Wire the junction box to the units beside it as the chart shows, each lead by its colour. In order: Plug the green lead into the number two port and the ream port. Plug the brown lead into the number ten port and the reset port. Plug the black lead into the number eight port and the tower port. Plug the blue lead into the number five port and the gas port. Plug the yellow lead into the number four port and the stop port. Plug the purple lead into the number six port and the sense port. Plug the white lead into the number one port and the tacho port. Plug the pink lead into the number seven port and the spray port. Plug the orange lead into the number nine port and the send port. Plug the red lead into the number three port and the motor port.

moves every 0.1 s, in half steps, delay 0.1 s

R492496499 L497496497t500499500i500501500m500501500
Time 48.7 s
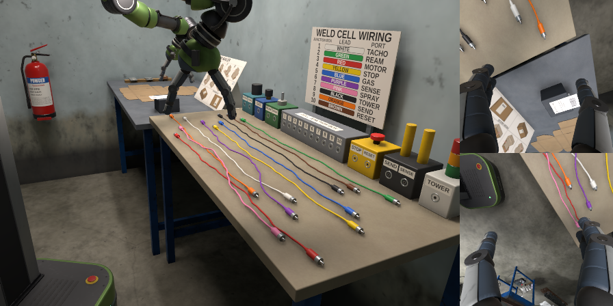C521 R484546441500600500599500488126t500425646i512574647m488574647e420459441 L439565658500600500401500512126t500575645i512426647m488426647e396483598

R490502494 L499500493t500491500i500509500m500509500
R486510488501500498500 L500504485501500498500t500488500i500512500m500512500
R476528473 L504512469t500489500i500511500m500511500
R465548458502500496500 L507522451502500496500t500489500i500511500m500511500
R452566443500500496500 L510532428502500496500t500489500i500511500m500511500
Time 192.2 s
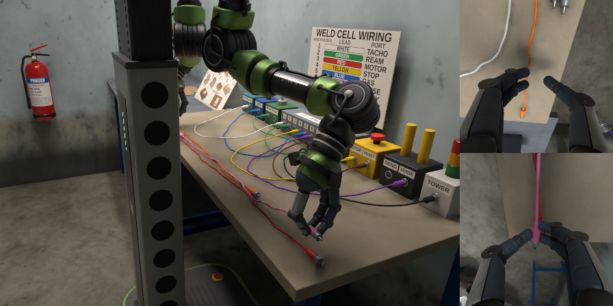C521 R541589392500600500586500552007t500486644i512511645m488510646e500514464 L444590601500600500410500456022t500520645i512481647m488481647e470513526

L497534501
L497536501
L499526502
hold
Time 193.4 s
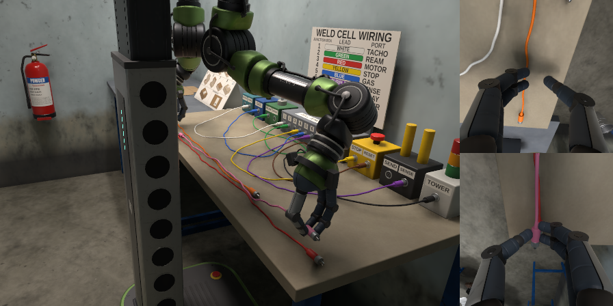C521 R539590395500600500586500552007t500486644i512511645m488510646e498514466 L442595603500600501410500456022t500520645i512481647m488481647e468514530

B490540501
B492532501
B496517501
hold
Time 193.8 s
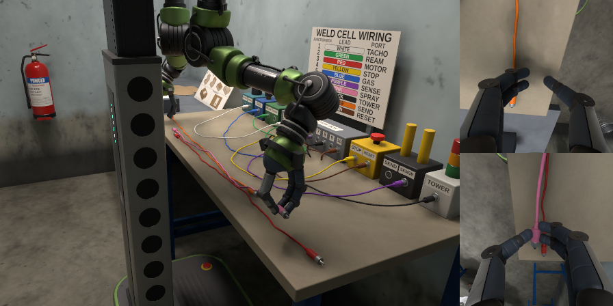C521 R527587411501600499585500552007t500486644i512511645m488510646e488514480 L430597619501600499410500456022t500520645i512481647m488481647e458514543

hold
hold
hold
hold
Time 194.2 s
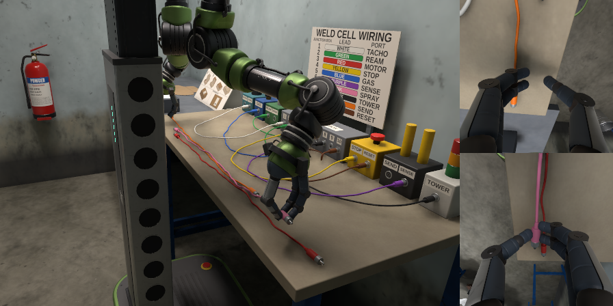C521 R530590407500600500585500552007t500486644i512511645m488510646e488515480 L432595615500600501410500456022t500520645i512481647m488481647e457514543

hold
hold
hold
hold
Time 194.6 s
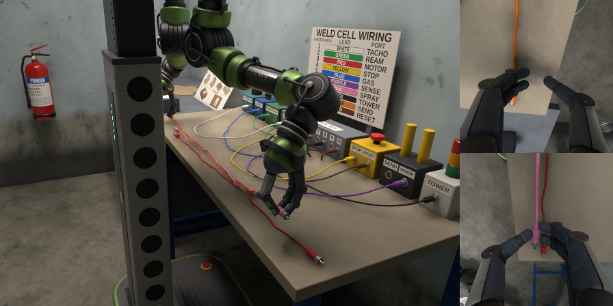C521 R528588409500600500585500552007t500486644i512511645m488510646e487514480 L431597618500600500410500456022t500520645i512481647m488481647e457514544

hold
hold
hold
hold
